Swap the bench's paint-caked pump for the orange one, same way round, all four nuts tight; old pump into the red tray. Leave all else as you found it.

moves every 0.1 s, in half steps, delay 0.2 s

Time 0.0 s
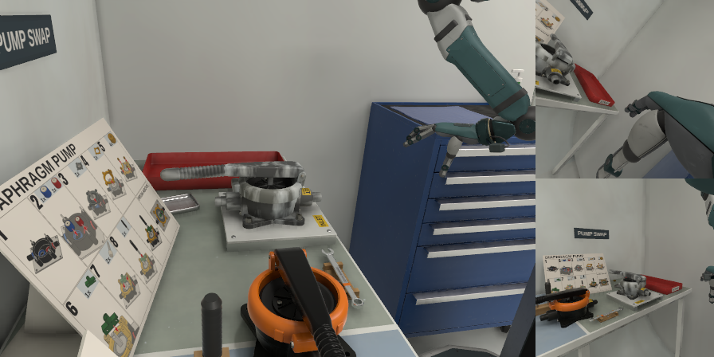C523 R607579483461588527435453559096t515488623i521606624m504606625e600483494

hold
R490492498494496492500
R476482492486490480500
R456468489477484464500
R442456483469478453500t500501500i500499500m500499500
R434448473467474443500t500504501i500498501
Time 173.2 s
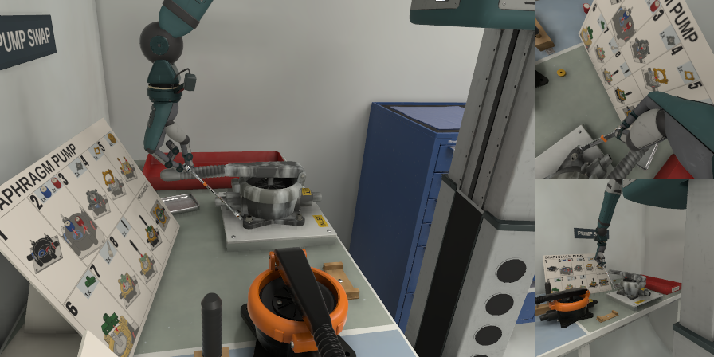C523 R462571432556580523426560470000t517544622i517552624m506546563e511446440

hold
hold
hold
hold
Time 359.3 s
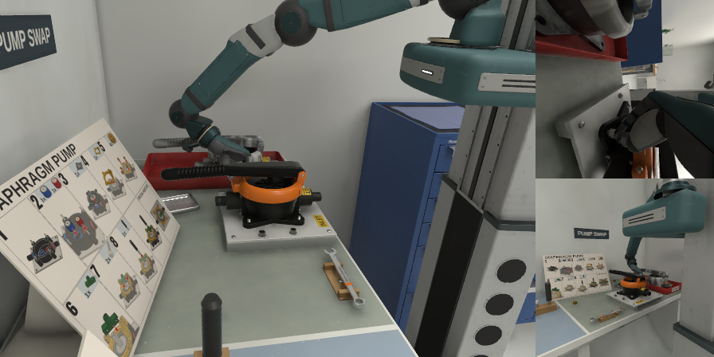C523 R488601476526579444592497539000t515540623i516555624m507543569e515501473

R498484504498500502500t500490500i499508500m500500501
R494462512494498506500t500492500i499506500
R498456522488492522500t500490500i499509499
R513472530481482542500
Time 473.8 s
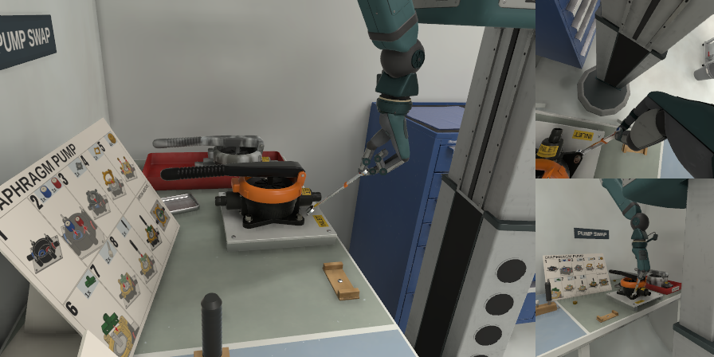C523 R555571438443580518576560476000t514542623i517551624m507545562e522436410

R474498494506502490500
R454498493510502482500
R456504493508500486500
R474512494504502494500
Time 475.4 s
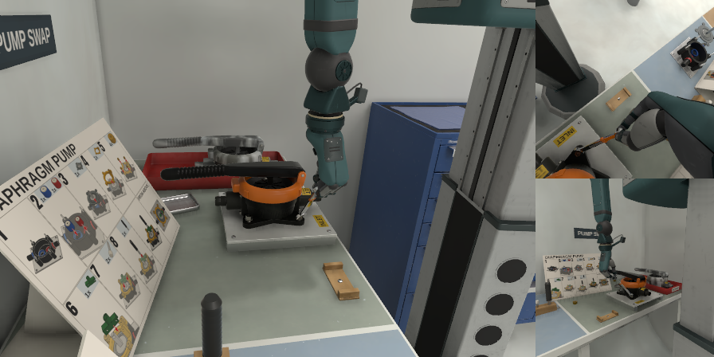C523 R527575419486579560526561425000t514542623i517550624m507545562e525428409

R556478491496464506500
R604478512496430506500
R623490550498412504500
R605498580498408502500
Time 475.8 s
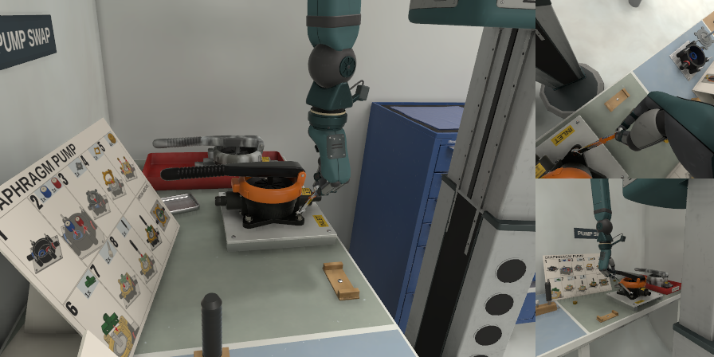C523 R528573418482580558528560425000t513542623i517551624m507545562e528425406

R580502597500408500500
R558502599500414500500
R533500561502444500500
hold
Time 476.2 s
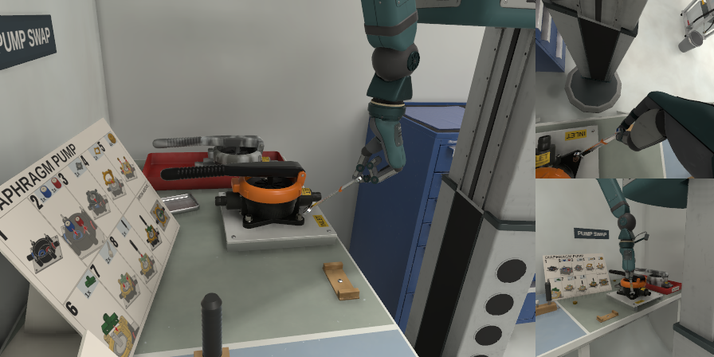C523 R550571428451580534565560454000t512542623i517551624m507545562e528431402

R502500500
R500500498
hold
R498498504500500500500
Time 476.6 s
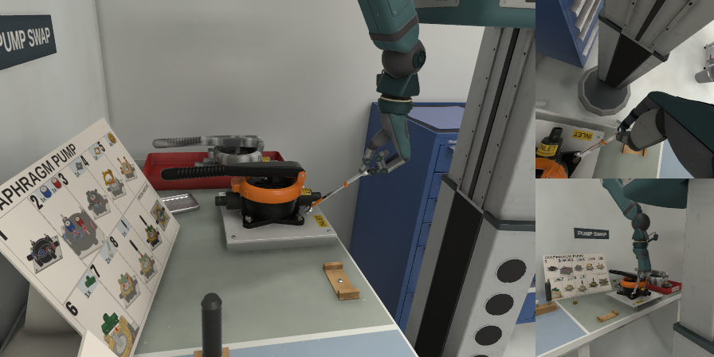C523 R556572438442580517577560478000t512543623i517551624m507545562e523437409

hold
hold
R500500498
R500500496500502500500
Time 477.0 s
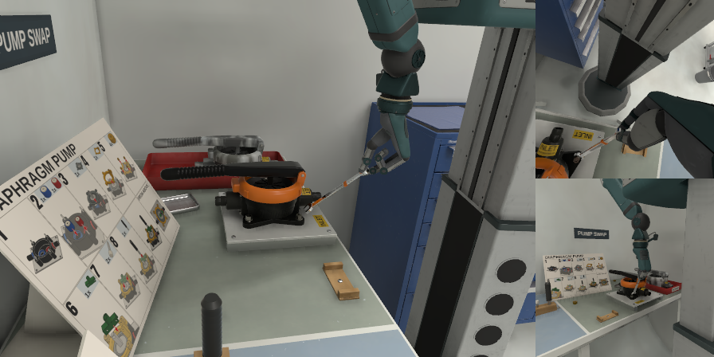C523 R555571438442580517577560478000t512543623i517551624m507545562e522437410

R490500474500524500500t508528486
R477500450500548500500
R467502435500562502500
R461502437500566502500
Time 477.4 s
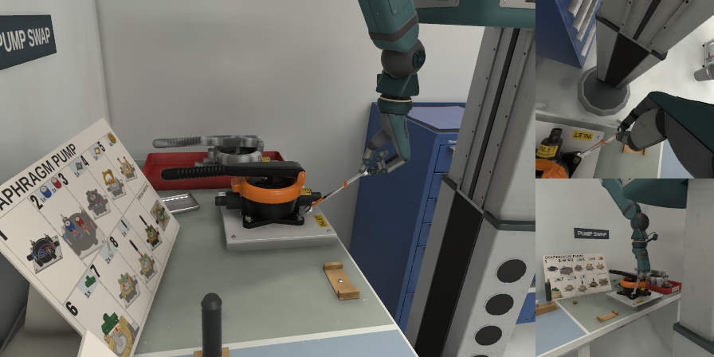C523 R555571436444580520575560473000t512543623i517551624m507545562e524435407

R445502437500572500500
R431500437500578500500
R417500441500582500500
R417502453500578502500
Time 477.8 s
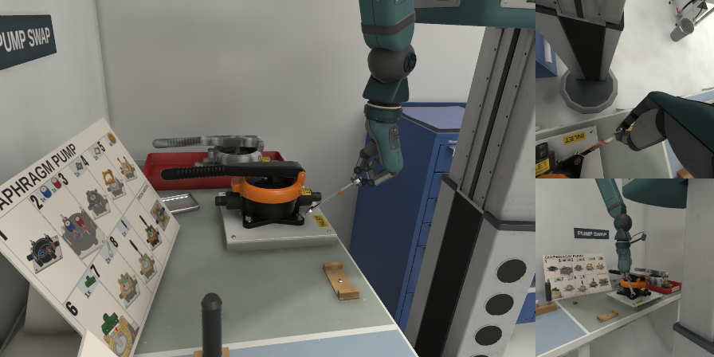C523 R547572424459580544555560442000t513543623i517551624m507545562e531428400

R438504485498552502500
R466506513496522504500
R486512522
R492516518
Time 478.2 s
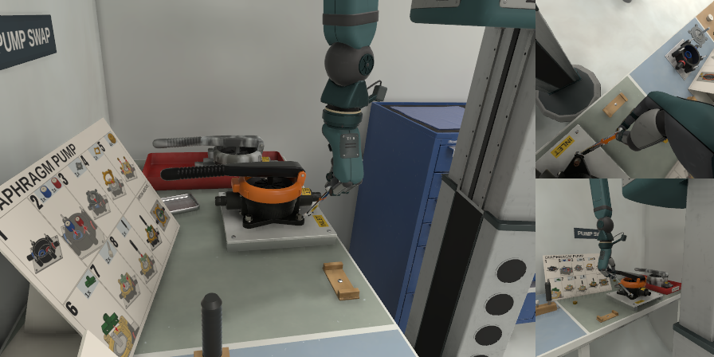C523 R534572415484580558521560423000t513543623i517551624m507545562e529425405

R500514510500494500500
R510512512500488500500t506528485
R504502504500494500500
R496502502500504500500
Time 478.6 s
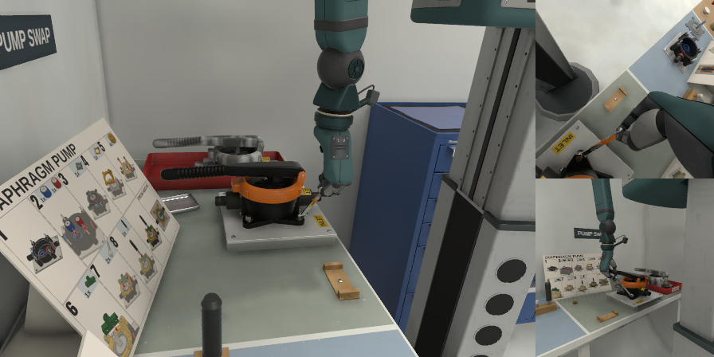C523 R531575419485580558518560422000t513543623i517551624m507545562e526428408

R484502500500514500500
R478502498500520500500
R460502499500534500500
R448502501500546500500
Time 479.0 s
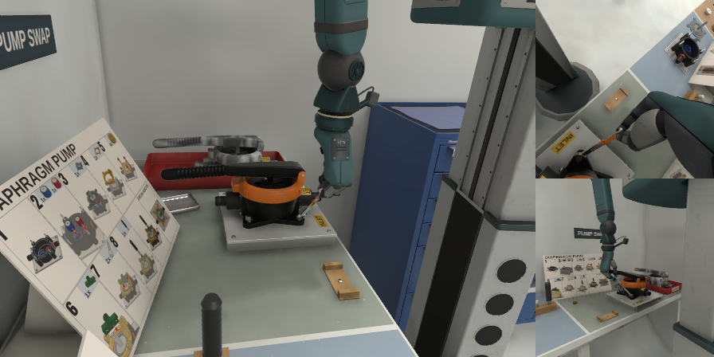C523 R530575419485580558516560421000t513543622i517551624m507545562e526428408

R426502507498560500500
R416502513498564500500
R436504513498546500500
R468504511498520502500
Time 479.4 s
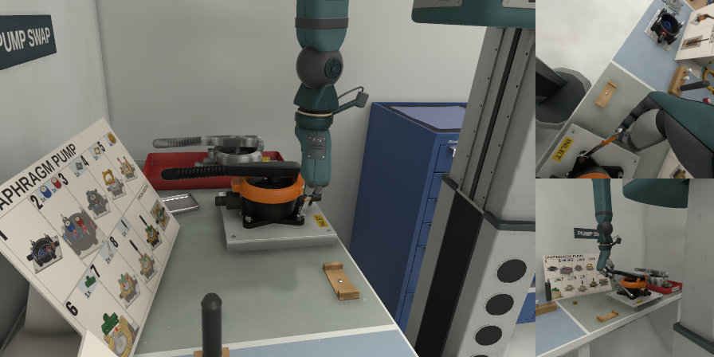C523 R523575418504580560492560420000t512542623i517550624m507545562e523427413

hold
hold
R464506515500524500500
R444504525498544500500
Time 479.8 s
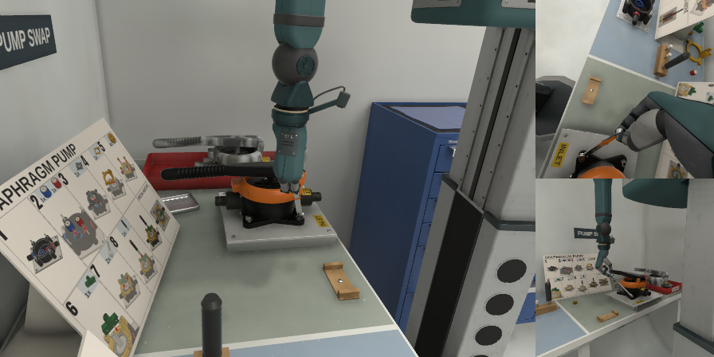C523 R517575419516581557476559423000t512542623i518550624m507545562e521428417

R452504523498534500500
hold
R488508508500502500500
hold
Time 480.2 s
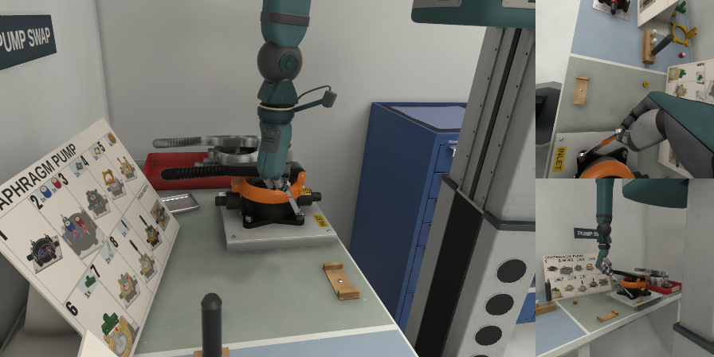C523 R511574421526581553462559429000t512542623i518550624m507545562e519428422

R486506510500504500500
R468504525498524500500
R453504537498542500500
R461506531498532500500
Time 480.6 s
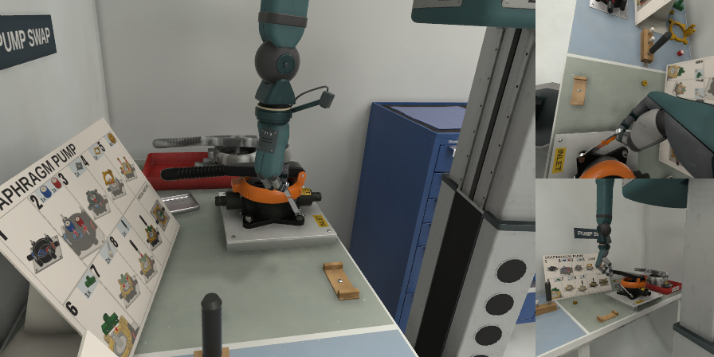C523 R511575421528581552460559430000t512542623i518550624m507545562e519428422

R476508518500514500500
hold
hold
R473506530498522500500
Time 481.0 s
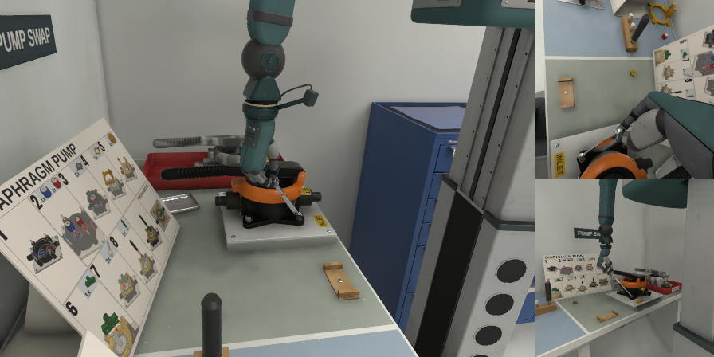C523 R506574424538581545447559439000t512542623i518550624m507545562e517429427

R459504547498542500500
R467506543498534500500
hold
hold
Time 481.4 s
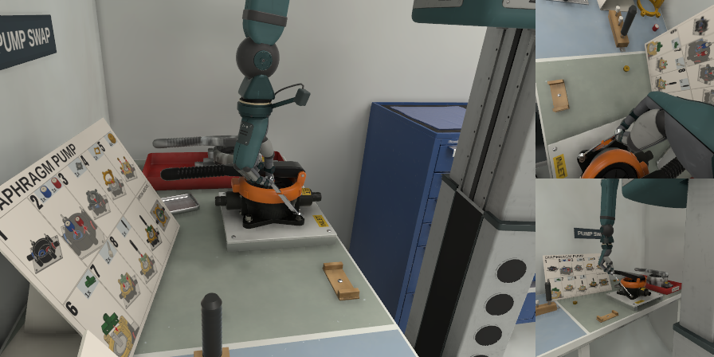C523 R503574427544581539438559448000t512541623i518549624m507545562e516429431

hold
R482508526500516498500
R477506538498528498500
R481506536498522500500
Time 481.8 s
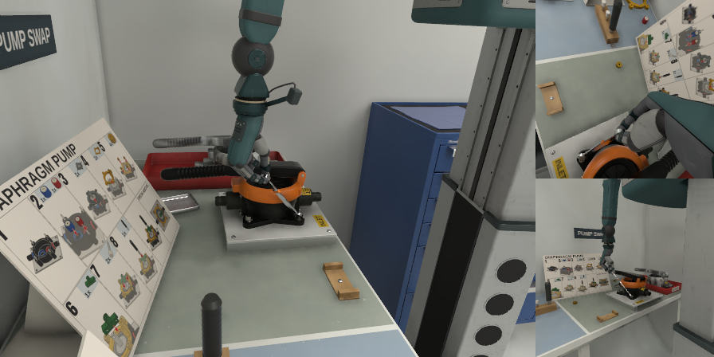C523 R501574429546581536435558451000t512541623i518549624m507545562e515429432

hold
hold
hold
R502508500500486498500
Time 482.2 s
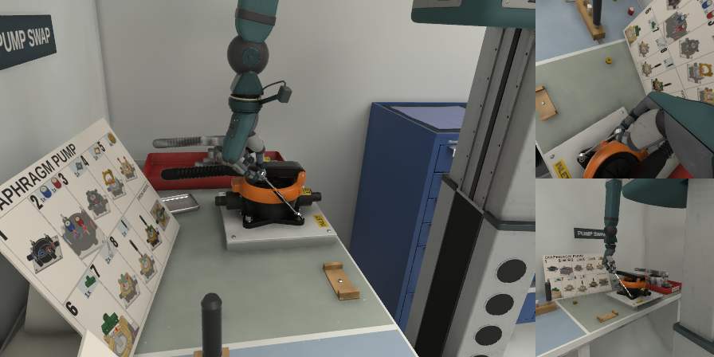C523 R499574432550581530429558460000t512541623i518549624m507545562e514430436

R510506486500472498500
R508504488500478498500
R504498494500490498500
R498488492
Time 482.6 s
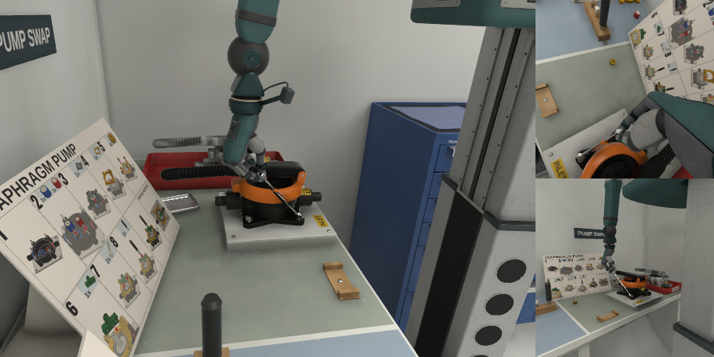C523 R500575431547581534433558454000t512542623i517550624m507545562e515430434

R494480486
R492482486
R498492494
hold
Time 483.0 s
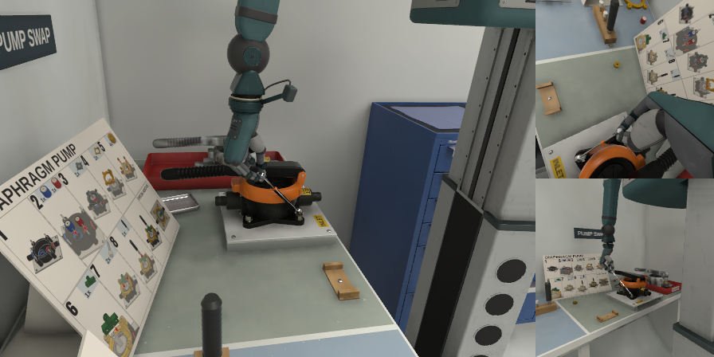C523 R499573429546581536435558451000t512542622i517550624m507545562e516428432

hold
R500500502
hold
R502500500
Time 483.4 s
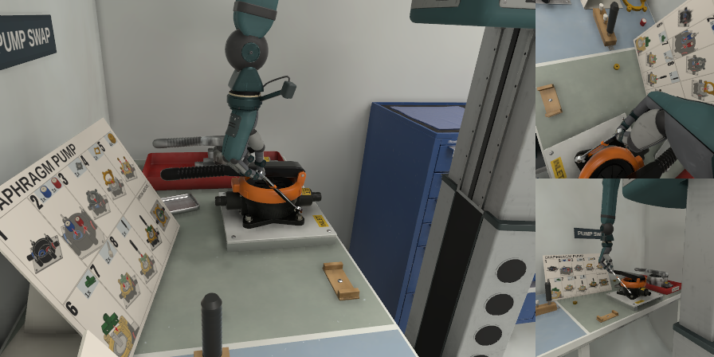C523 R499572428546581536435559451000t512542622i517550624m507545562e516428432

R502500498t507528486
hold
hold
hold
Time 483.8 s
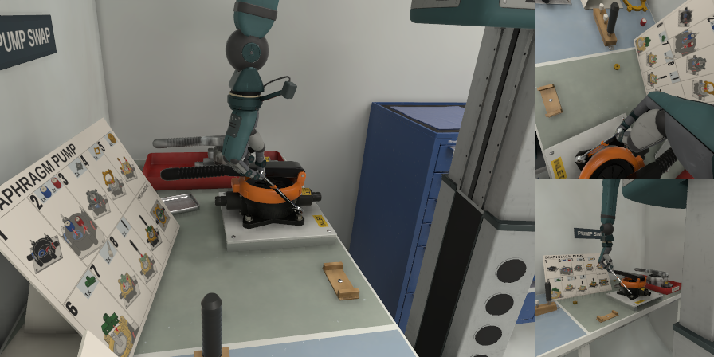C523 R499572428546581536435559451000t512542622i517550624m507545562e516428432

Rt507525488i505476486
Rt507523490i505478488
Rt506522491i504479489
Rt506521491i504480489
hold
Rt506520492i504480490
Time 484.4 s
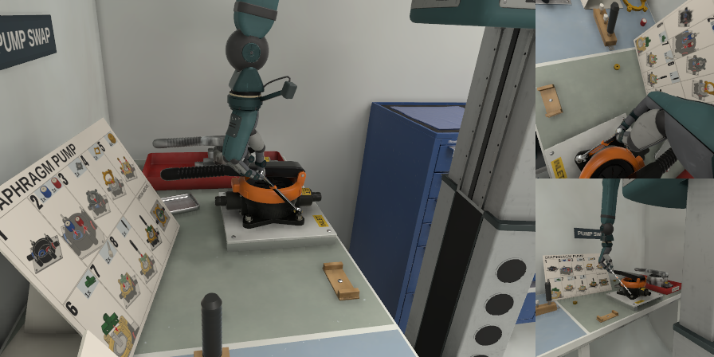C523 R499572428546581536435559451000t512542623i517550624m507545562e516428432

Rt506519492i504481490
hold
Rt506518493i504481491
Rt505516493i503483491
